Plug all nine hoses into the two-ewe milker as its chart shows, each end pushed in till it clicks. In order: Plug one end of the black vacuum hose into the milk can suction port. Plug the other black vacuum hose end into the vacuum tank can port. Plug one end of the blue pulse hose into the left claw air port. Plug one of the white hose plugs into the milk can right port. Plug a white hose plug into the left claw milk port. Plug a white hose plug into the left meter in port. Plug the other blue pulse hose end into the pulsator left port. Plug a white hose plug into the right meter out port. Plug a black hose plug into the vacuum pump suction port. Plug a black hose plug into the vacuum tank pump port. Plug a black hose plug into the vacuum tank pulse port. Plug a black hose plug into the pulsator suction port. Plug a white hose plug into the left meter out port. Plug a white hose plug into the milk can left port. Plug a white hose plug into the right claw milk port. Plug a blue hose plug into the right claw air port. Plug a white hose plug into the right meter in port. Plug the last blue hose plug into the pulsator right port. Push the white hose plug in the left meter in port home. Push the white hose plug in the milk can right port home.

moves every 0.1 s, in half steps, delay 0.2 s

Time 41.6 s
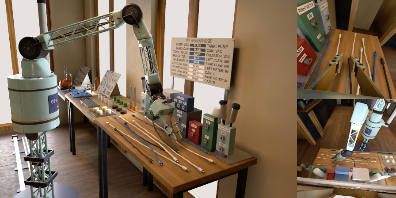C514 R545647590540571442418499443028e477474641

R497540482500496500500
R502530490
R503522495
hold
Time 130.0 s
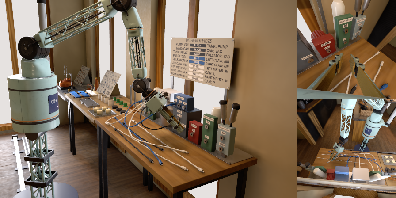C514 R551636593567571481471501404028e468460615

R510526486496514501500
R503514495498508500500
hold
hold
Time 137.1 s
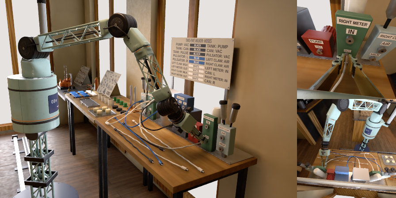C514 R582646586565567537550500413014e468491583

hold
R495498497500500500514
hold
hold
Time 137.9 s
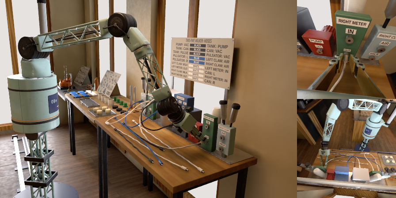C514 R582646586564567537550500413028e468491582

R442460477500508500500
R432456482500516502500
R432456494501524504500
R434458504501530504500
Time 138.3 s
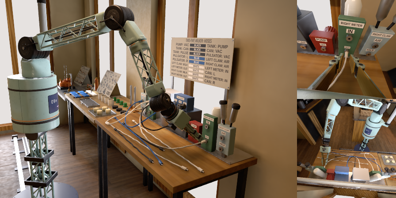C514 R570638581567567532543499410028e463478580

R433466512501532504500
R432474517501530504500
R434482518499532504500
R436492518499534504500
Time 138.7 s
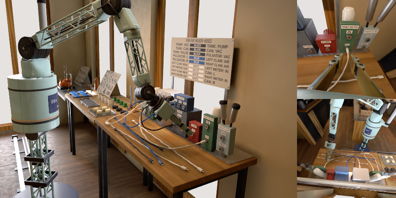C514 R555630583573567515521500402028e459461586

R439500522501534504500
R445508521501536504500
R455514521499538504500
R461518520497538505500
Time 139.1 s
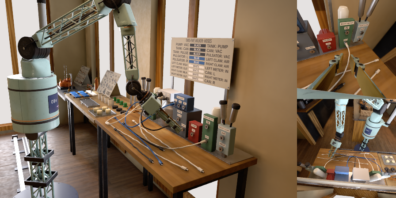C514 R542629587573568497495501400028e460455597

R462520518497538505500
R469522519498538502500
R472522518498540502500
R476522518496540503500
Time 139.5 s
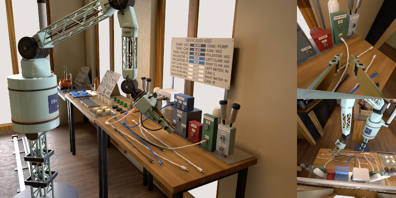C514 R533633591569569478469502405028e466456611

R478520517496540503500
R480522515497540505500
R480522515497540505500
R482520515498540502500
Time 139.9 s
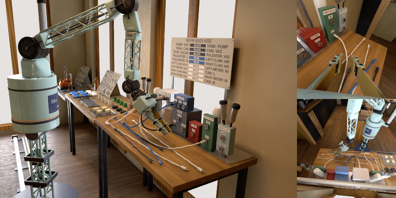C514 R528637594560570461444501417028e471460628

R484518515498536502500
R488514512498530502500
R492512511498524502500
R495510509498518502500
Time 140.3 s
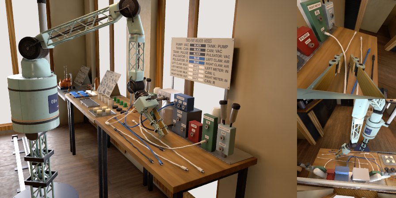C514 R525641596548571448425501434028e474463641

R497506507498510502500
R498502502
hold
hold
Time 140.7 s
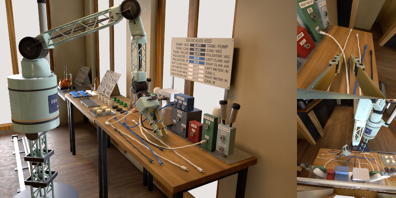C514 R524642598542571443420500440028e474465646

hold
R507512479500500500494
R515528455500500500485
R521538440500498500500
R521540440500498498473
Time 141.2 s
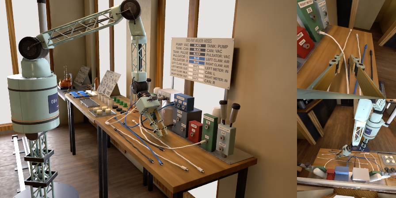C514 R525644595542571443420500440028e475468642

R518542447500498498500
R514544459
R507538479
R501530496
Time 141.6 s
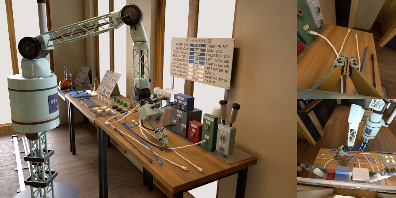C514 R529653582542571443420499440000e478478631

R500516502
R503504504500498500530
R502500502
hold
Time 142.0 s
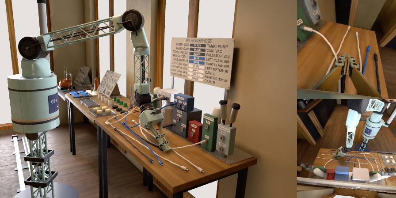C514 R530658581543570443420499440000e479482631

hold
hold
hold
hold
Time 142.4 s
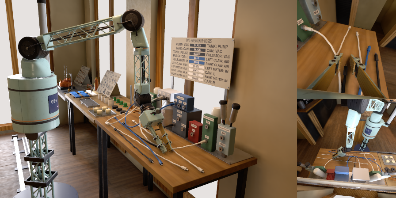C514 R530658581543570444421499439030e479482630

hold
R491500507500500500495
R482500515
R481500521
R481500523
R483500523
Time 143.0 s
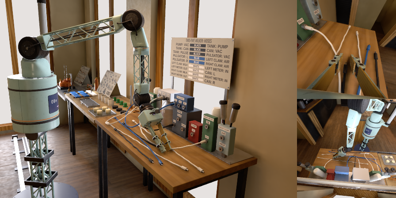C514 R528658583543571444421500439025e479481632

R483500523
R483502521
R486500516
R493500509
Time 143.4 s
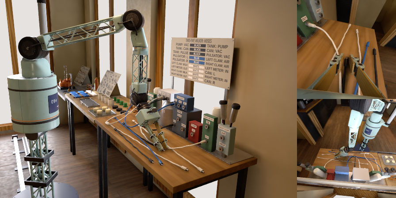C514 R524658588543570444421500439025e479481637

hold
hold
hold
hold
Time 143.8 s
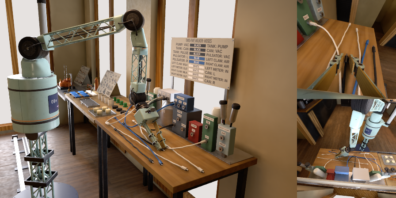C514 R523658590543570443421499439025e479481638

R500500500500500500475
hold
hold
hold
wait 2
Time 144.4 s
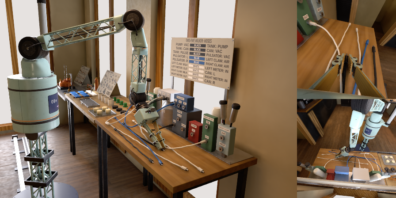C514 R523658590543570443421499439014e479481638

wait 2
R497476507502498500500
R494454511502494500500
R497450509500484500500
R505462503500472502500
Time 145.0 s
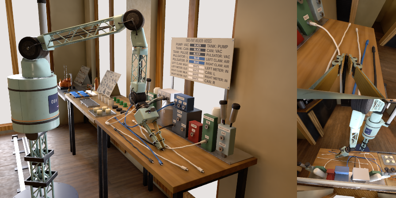C514 R522655591544570444422500438013e478476638

R510472502500466502500
R510476502502464500500
R514480502504462499500
R516482500504462499500
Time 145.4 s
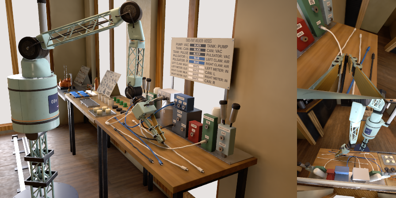C514 R523647592553571454436498424013e475468630

R514480502504460499500
R517482503504460499500
R519482503504462499500
R521484505504462499500
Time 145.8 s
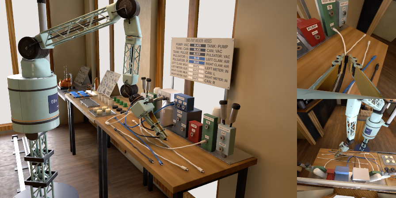C514 R527642593563571470458498409013e470463617

R525484506504460499500
R529486506504460497500
R534490511504460497500
R541494514504460499500
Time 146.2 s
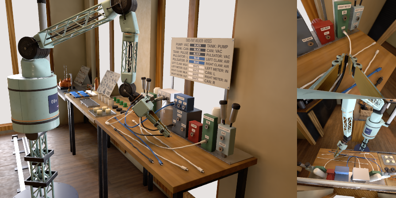C514 R532639594569571488484498401013e466460605

R547500515504460499500
R551506518504462497500
R552514520502462498500
R549516519502462498500
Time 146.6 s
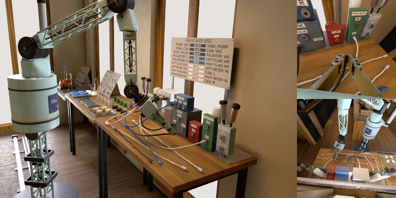C514 R541638598570571508512499401013e464462597

R541518516502462500500
R537518515502464500500
R535516515502472500500
R535516515502480500500
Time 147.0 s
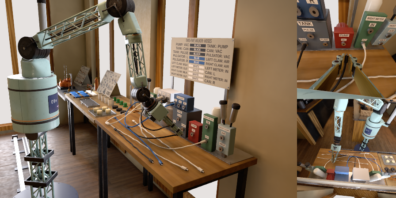C514 R551642602565571526538499408013e465469592

R533514515502488498500
R524512512
R513506508
hold
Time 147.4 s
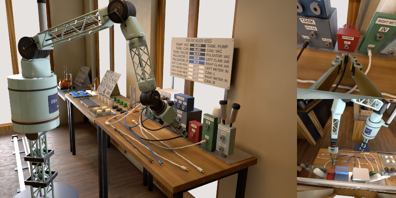C514 R558645606560571536551501414013e467475591

hold
hold
hold
hold
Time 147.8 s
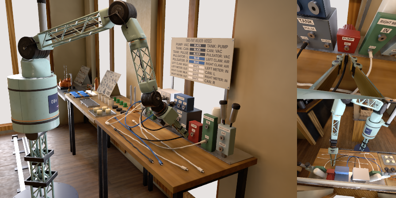C514 R559645606561571535550500413013e467476592

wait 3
R514498512500498498500
R526496522502498498500
R523500521
R518500511500500498500
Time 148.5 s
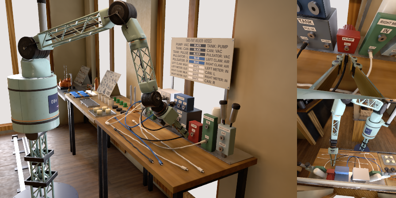C514 R561645608561570536551500414013e468476594

R513502508
R513504508
R516502510
R520500511
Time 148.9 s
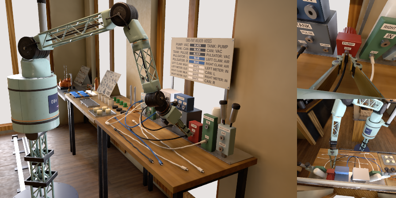C514 R565645611562570537551500414013e470478596

R524500514
R526500512
R522500511
hold
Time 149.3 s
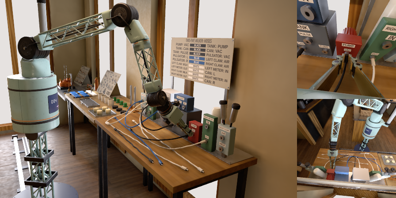C514 R567646612561571536551500414014e470478598

R509500503
R502500500
R500500498
R498500500
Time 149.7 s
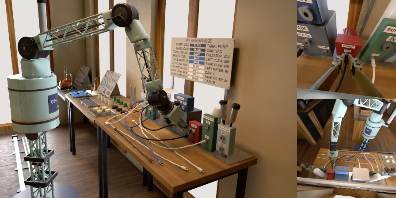C514 R567646612561571536551500414013e470478598

hold
hold
R500500500500500500514
R498500500500500498500
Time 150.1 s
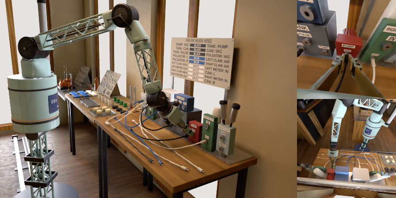C514 R567646612562570536551499414013e470478597

hold
R500500498
R491494493
R473482482
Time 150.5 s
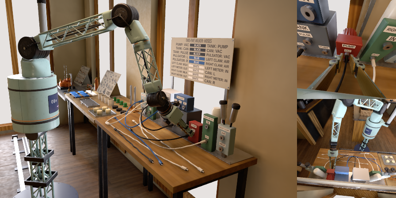C514 R567646612562570536551499414028e470478597

R452470475500496500500
R434462476502488500500
R427458483502478502500
R422460492502468502500
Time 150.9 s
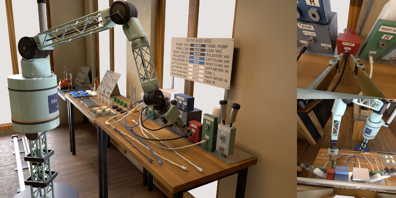C514 R559641608562569537552499415028e466471592

R421460502502462502500
R418464507504460501500
R417464511504460501472
R411468516504460501500
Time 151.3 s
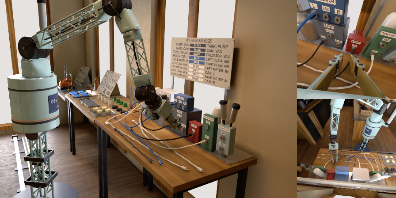C514 R542632607553569549569498428028e458462583

R410472522505460503500
R409478528507458503500
R408488536507458503500
R412494544505460503500
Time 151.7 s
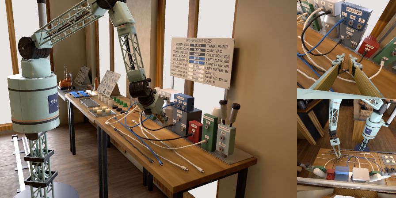C514 R523625611539568562586498449000e453457578

R415502556505460503500
R421512567505460503500
R430522571503460504500
R439528576503460504500
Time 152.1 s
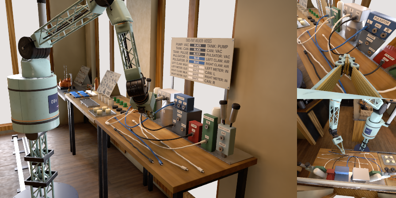C514 R504624621520567572597499474000e454456580

R451534578501460504500
R465536574498462502500
R476532568498462502500
R481532564496462501500
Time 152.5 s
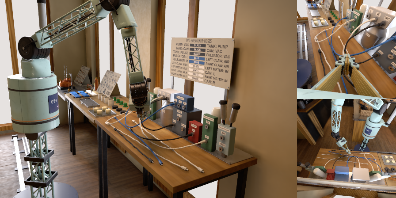C514 R492631637499567574600499502000e461462590

R485532563494462501500
R485530563494464501500
R488526554496470499500
R489522546498474498500
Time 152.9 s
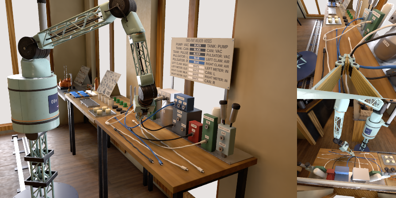C514 R488637652479569569595500530000e470468606

R491516536498480498500
R496512525498488498500
R496506515498492500528
hold
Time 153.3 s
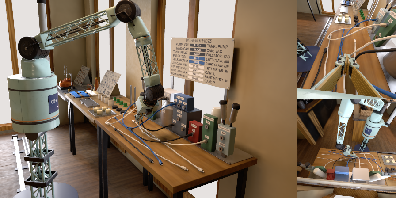C514 R486642661467570563589500547000e474472617

R498502502500500500500
hold
hold
hold
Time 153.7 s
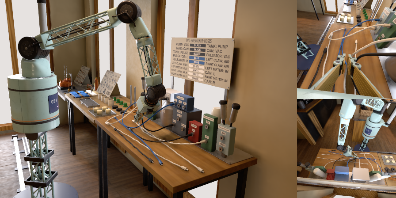C514 R485642662466571561587500549022e474472618

hold
hold
R493504505505500491500
R484510513509502482500
R476512518513504478500
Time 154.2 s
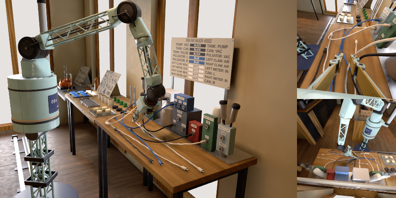C514 R485643662466571562587499548028e474472618

R473514520516504473500
R469516521516504471500
R469516519516504471500
R469516521516502471500
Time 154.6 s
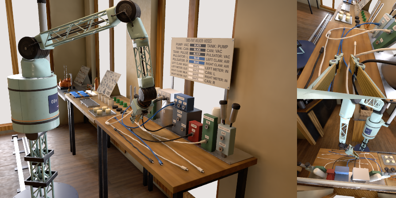C514 R480646666480569569586479546028e472472612

R469518521516502473500
R469524521513502478500
R473530520510500484500
R476534518
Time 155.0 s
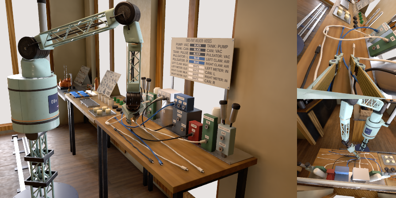C514 R475649670498564577580455540029e473477606

R478538516
R480522503502498502500
R474506488500500502500
R479500479497500507500
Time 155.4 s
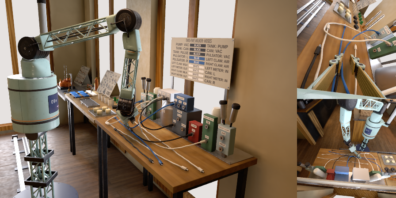C514 R471656673501561579578450538028e475486604

R495502479494498513500
R509502478491498518500
R517502477489498520500
R519504481489498520500
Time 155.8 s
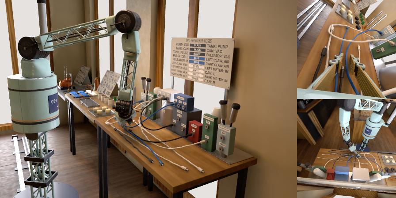C514 R467656669497563578581456539028e474484602

R518504483489500520500
R514504488487500520500
R513506492487500520500
R513506494489500520500
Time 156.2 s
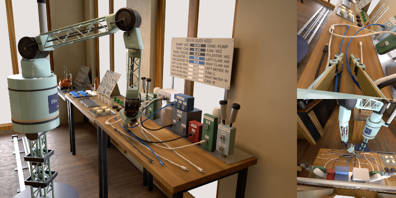C514 R471657664487567573586472542028e474482606

R511506494489498518500
R511506494489498518500
R509506495489500518500
R507506495492500515500
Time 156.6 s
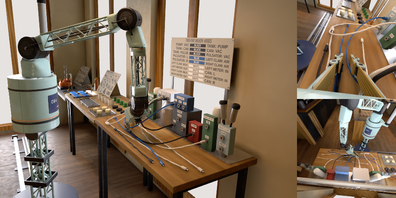C514 R474658663476570567589488544028e476482611

R506504497494500511500
hold
R502502500
hold
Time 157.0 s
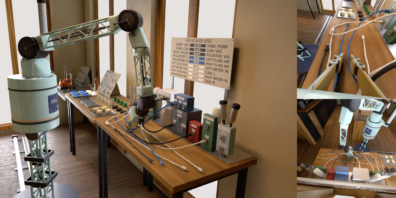C514 R475658662469571563590501544028e476483614

hold
hold
hold
hold
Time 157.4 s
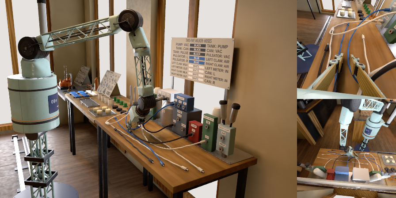C514 R475658662469571563590500544028e476483614

hold
hold
hold
hold
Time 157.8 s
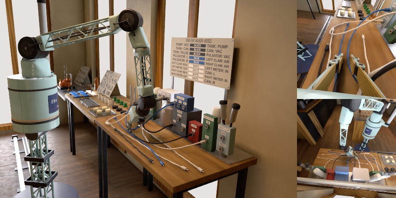C514 R475658662469571563590500544028e476483614

hold
hold
hold
hold
